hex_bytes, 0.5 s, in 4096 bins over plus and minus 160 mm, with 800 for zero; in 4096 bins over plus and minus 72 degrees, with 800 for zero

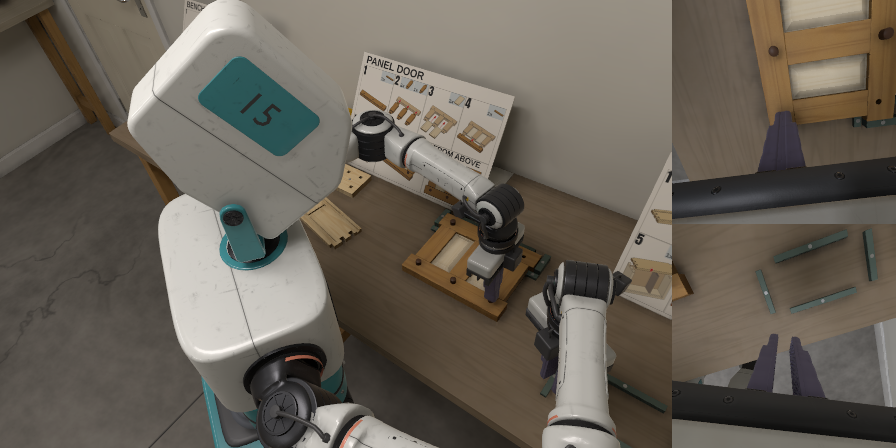R 226 857 400, 1 100 0, 39 0 -92, 18. L 175 943 631, 0 100 0, 65 0 76, 0. Base. Camera 994, -11 73 67, 99 15 0

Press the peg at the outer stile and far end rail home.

800800800800800800DC781B8057BB7FF7FB801FFF800800800
